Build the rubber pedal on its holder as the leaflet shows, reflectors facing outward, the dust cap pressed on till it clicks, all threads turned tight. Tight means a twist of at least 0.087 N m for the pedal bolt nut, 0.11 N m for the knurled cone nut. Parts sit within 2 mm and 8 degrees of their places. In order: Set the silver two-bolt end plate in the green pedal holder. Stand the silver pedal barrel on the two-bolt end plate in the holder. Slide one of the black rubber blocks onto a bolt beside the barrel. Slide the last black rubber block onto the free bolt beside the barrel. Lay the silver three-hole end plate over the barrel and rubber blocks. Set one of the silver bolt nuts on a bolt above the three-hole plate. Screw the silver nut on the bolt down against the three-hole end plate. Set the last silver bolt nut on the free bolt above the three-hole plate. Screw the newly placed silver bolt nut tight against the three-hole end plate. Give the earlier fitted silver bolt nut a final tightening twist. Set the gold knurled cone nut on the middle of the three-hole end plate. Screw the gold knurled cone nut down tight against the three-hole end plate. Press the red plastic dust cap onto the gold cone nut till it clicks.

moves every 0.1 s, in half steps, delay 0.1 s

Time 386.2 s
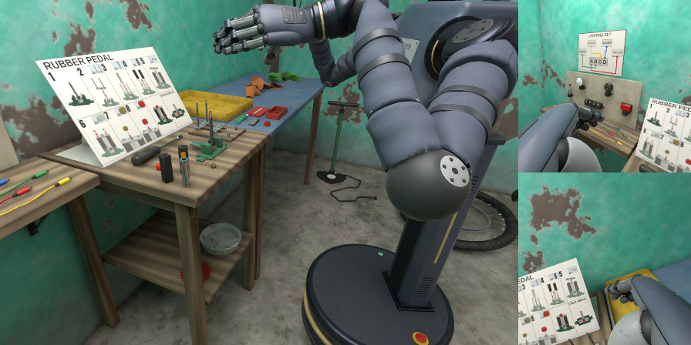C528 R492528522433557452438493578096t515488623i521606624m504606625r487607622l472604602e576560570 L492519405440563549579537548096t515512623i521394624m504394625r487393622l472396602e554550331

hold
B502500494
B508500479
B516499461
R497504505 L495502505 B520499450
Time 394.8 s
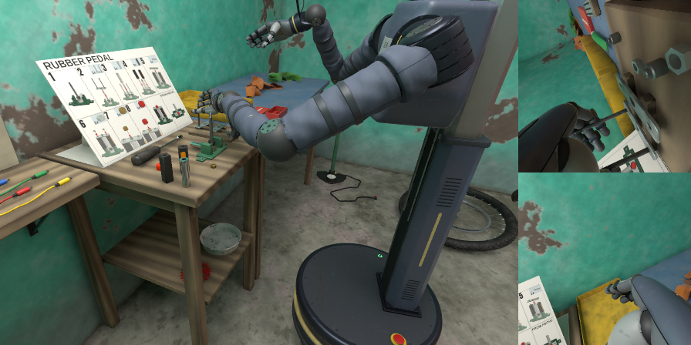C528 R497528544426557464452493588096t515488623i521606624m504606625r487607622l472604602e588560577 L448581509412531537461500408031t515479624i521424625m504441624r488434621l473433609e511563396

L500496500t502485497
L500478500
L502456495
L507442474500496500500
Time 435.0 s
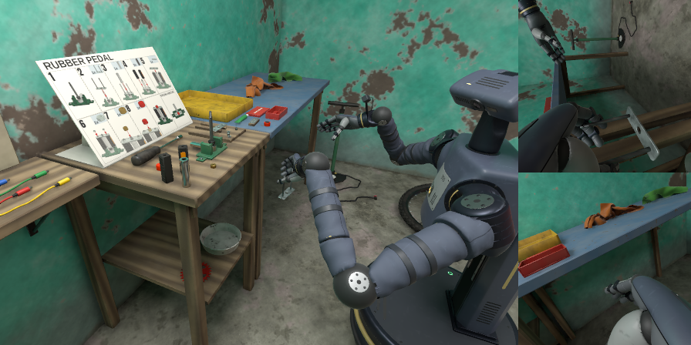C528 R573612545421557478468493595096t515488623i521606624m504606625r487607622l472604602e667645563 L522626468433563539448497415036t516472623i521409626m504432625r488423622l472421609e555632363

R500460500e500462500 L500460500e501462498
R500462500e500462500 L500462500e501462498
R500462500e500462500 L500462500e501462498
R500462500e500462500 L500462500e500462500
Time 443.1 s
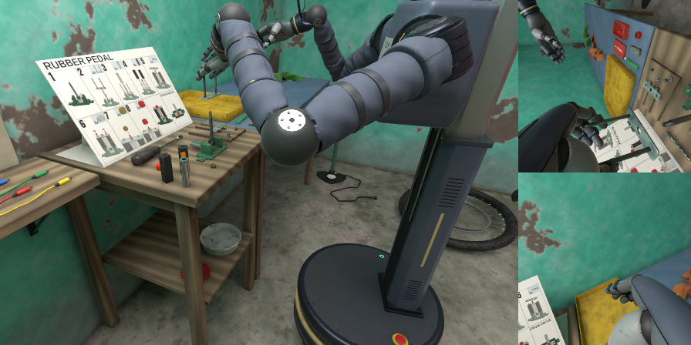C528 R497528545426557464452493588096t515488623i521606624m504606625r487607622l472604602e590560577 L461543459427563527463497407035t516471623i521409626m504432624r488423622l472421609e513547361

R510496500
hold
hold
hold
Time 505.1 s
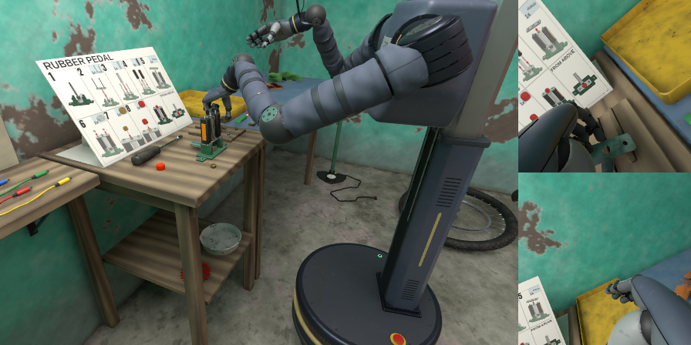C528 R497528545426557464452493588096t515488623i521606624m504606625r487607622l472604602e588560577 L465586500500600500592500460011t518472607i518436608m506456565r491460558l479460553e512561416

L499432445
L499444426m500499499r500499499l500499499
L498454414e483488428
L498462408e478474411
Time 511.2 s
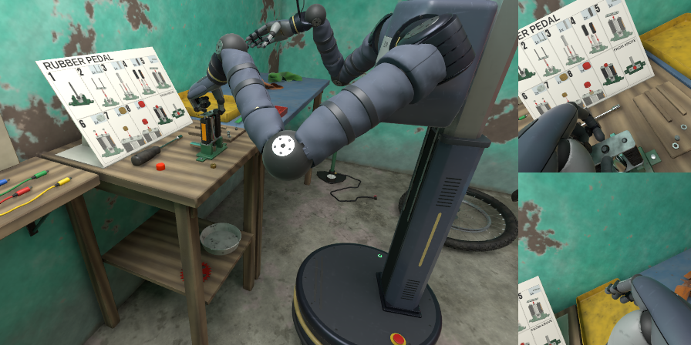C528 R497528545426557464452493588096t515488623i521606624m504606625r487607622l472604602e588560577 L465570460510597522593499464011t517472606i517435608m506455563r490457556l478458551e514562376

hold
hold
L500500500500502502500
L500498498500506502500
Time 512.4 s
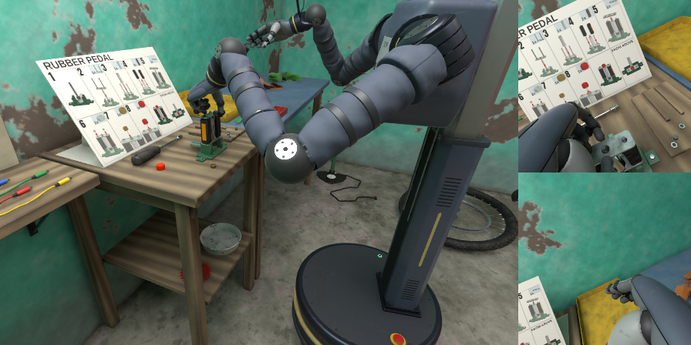C528 R497528545426557464452493588096t515488623i521606624m504606625r487607622l472604602e588560577 L465571460510596524592500462011t517472606i517435608m506455563r490457556l478458551e515563375

L502502500500502500500
L502504500500502502500
hold
hold
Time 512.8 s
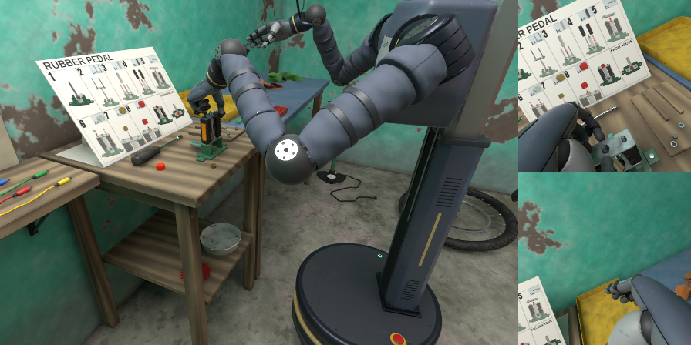C528 R497528545426557464452493588096t515488623i521606624m504606625r487607622l472604602e588560577 L465572460510596524592501461011t517472606i517435608m506455563r490457556l478458551e515563374

hold
Lt500498499i501504499
Lt500499500i500501500
Lt500502500i500498500
Lt500504501i500497500
Lt499505500i499495500m500500501
Lt499505500i499494500m500501505r500501502l500500503
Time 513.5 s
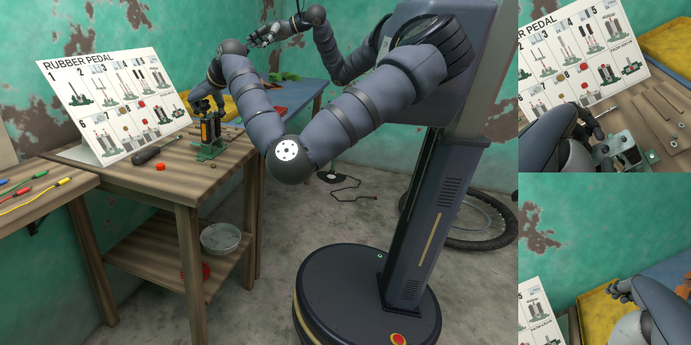C528 R497528545426557464452493588096t515488623i521606624m504606625r487607622l472604602e588560577 L465572460510597524592501461014t517474607i518433608m506455563r490457556l478458551e515563374

Lm500502507r500502506l501502505
Li500498499m500501507r500501504l501503504
L500490500m500500506r500501506l500502504
L500472500r500501505l500501504
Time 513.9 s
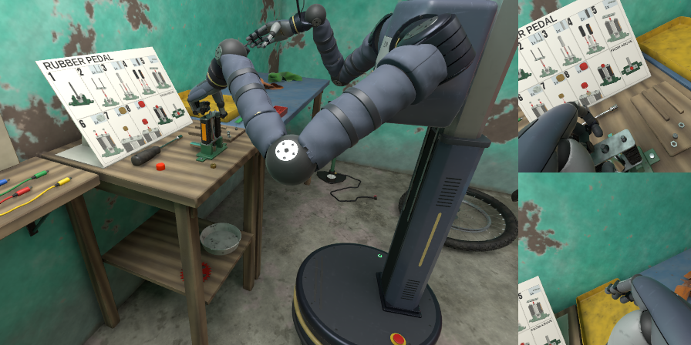C528 R497528545426557464452493588096t515488623i521606624m504606625r487607622l472604602e588560577 L465572460510597524592501461021t516478607i517428608m506457570r490459560l479460555e516563374

L505468519496500501500
L513480552489500505500
L518506582483500506500r500500501
L521530596481500507500
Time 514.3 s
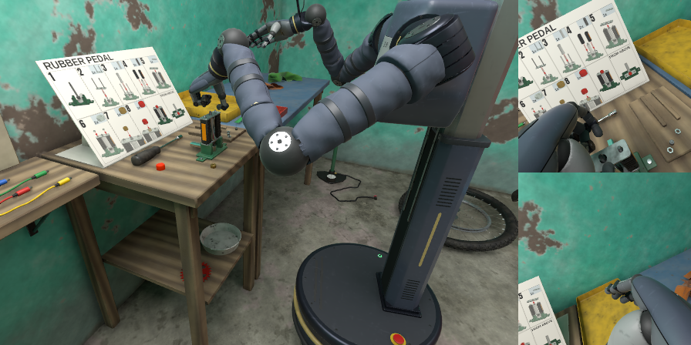C528 R497528544426557465452493588096t515488623i521606624m504606625r487607622l472604602e588560577 L467567465508597521592501461021t516479607i517428607m506457574r490460565l478461559e512560380

L523544595482500509500e488496585
L523552593483500508500e496498583
L520558584485500508500
L517560568487500507500
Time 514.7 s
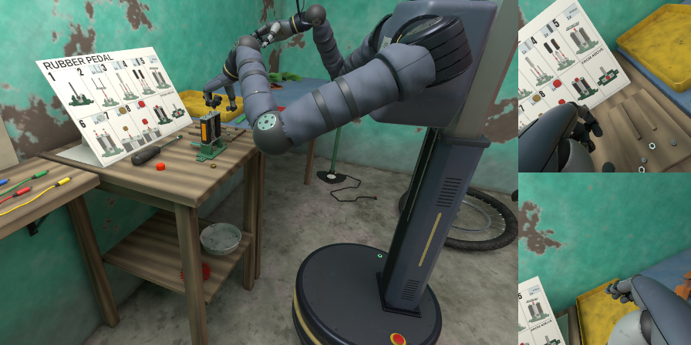C528 R497528545426557465453493588096t515488623i521606624m504606625r487607622l472604602e588560577 L471576485503600507592500461021t516479607i517428607m506457574r490460566l478461559e509559399

L511558545491500504500
L505550519
L503534503
L501514498
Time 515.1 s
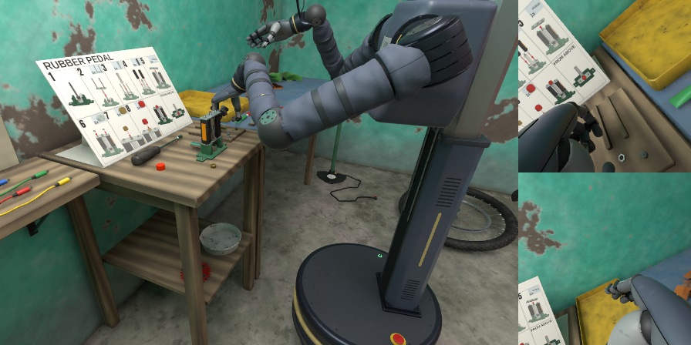C528 R497528545426557464452493588096t515488623i521606624m504606625r487607622l472604602e588560577 L473588496500600499592500461021t516479607i517428607m506457574r490460566l478461559e511562409

L500502498
L500500500
hold
L500506500t501495499i500505500
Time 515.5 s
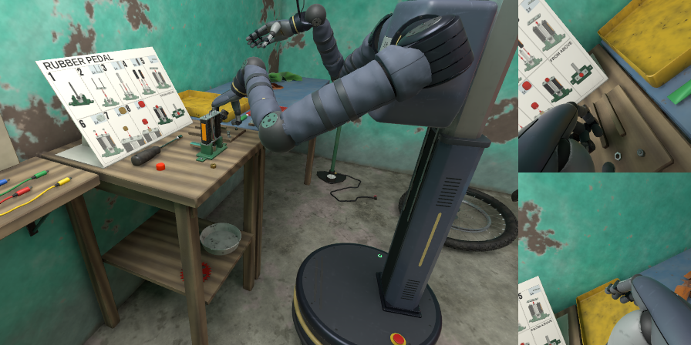C528 R497528545426557464452493588096t515488623i521606624m504606625r487607622l472604602e588560577 L473590495500600500592500461021t516479607i517428607m506457574r490460566l478461559e512563409

L502518500
L502528500t501496500i501505501
L501532498i500504500
L500530498t500499500
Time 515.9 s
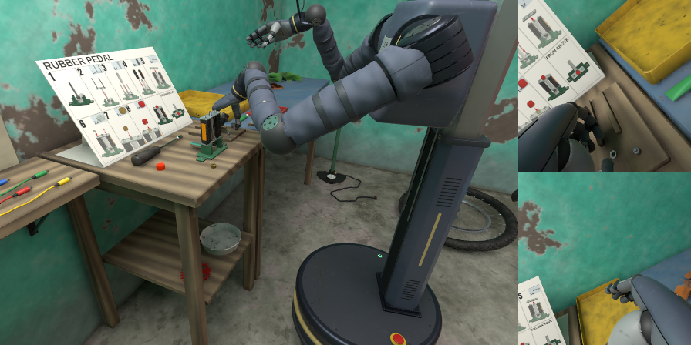C528 R497528545426557464452493588096t515488623i521606624m504606625r487607622l472604602e588560577 L474594496500600500592500460014t517474606i517433608m506457574r490460566l478461559e513565409

L500522498t500498500i500502500
L500514500t500499500
Lt500499499i500503499r500500499
Lt501496498i501505498m500500497r500500497l501499498
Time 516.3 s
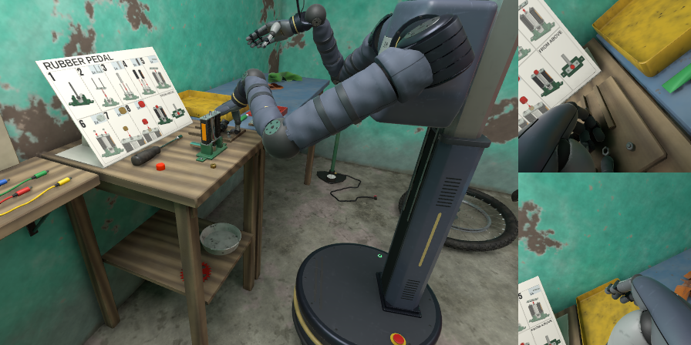C528 R497528545426557464452493588096t515488623i521606624m504606625r487607622l472604602e588560577 L473598495500600500592500460010t517472606i518436607m506457574r490460566l478461559e514566408

Lt501495498i501506498
Lm500500497r500500497l501500497
L501500498t500497500i500503500m500500497r500500497l500500498
L501496498m500500497r500500497l500500498
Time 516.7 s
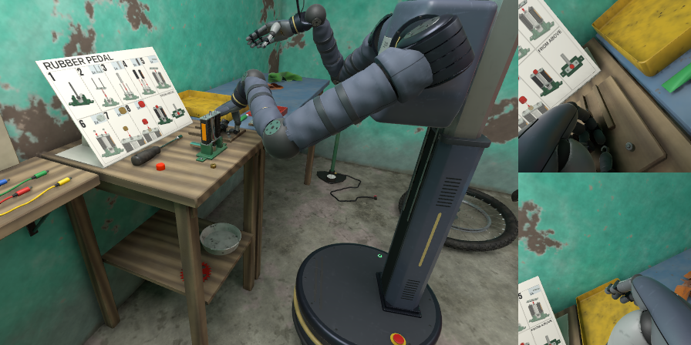C528 R497528545426557464452493588096t515488623i521606624m504606625r487607622l472604602e588560577 L473599495500600500592500460003t518468604i519441605m506457570r490460563l479460557e514567408

L500494500i500502501m500500497r500500497l500500498
Lm500500497r500500497l500499498
Li500501501m500499498r500499498l500499498
Lt500498502i500501502m500500508r500500507l500501506
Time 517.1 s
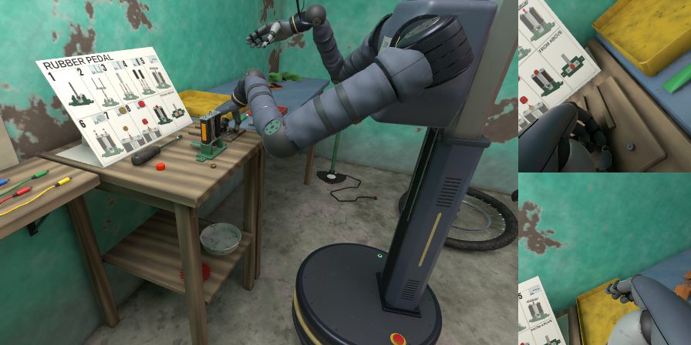C528 R497528545426557464452493588096t515488623i521606624m504606625r487607622l472604602e588560577 L473598495500600500592500461001t518466605i519444606m506457566r490460559l479460554e514566408

Lt500497502i500503502
Lt500498501i500499501
Lt500499499i500501499m500499501l500500501
L500498500t500497497i500503497m500500497r500500497l501500497
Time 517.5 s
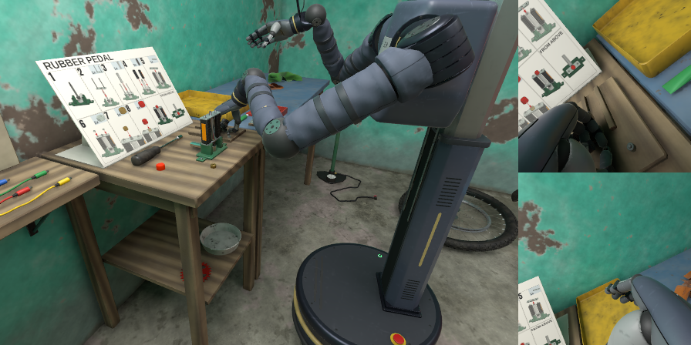C528 R497528545426557464452493588096t515488623i521606624m504606625r487607622l472604602e588560577 L474598495500600500592500461000t518465607i519444609m507457574r490460566l479461560e514566408

L500490500t500498498
L500480500t501497498i501504498m500500497e492488500
L502474500m500500497r500500497l500500497e490486500
L500462498500498500500t500496499m500500497e488484503
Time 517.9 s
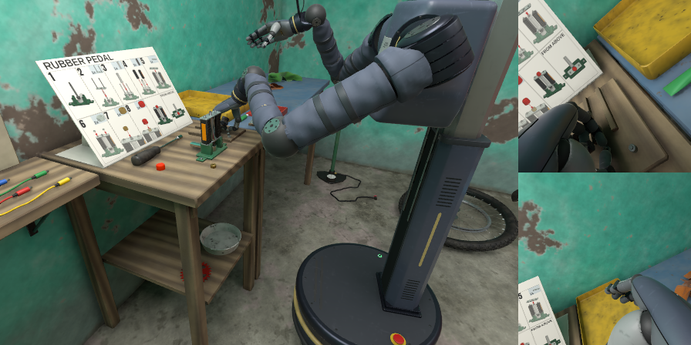C528 R497528545426557464452493588096t515488623i521606624m504606625r487607622l472604602e588560577 L474596495500600500592500460000t518465606i519444607m507457571r491460563l479461557e513565408

L497440497500496500500m500500497r500500497e485476506
L496426483500488500500m500500497r499499498l500499498
L491426461500474500500
L486434442500460500500m500499498r500499498e478466487
